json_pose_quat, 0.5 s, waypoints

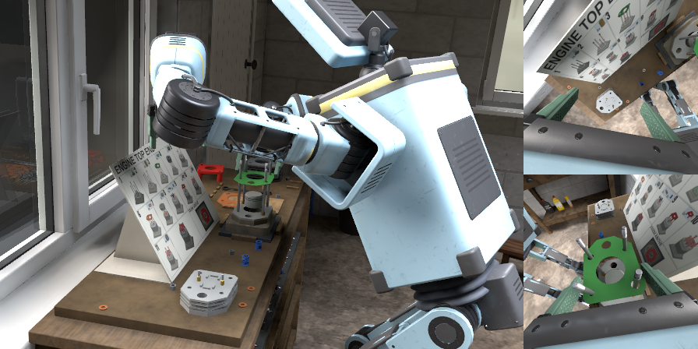R 472 -37 189, -33 70 -64, 91 42 -1, 103. L 439 328 341, -1 0 -100, -51 -86 1, 110. Base. Camera -434 1259 665, 54 -79 -29, -81 -58 7
{"right": {"position": [0.472, -0.037, 0.189], "rotation": [0.362, -0.488, -0.761, -0.226], "gripper": 0.103}, "left": {"position": [0.439, 0.328, 0.341], "rotation": [0.002, 0.965, -0.264, -0.003], "gripper": 0.110}, "base": [0.000, 0.000, 0.000]}

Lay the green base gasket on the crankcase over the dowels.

{"right": {"position": [0.472, -0.037, 0.114], "rotation": [0.361, -0.489, -0.761, -0.226], "gripper": 0.093}}
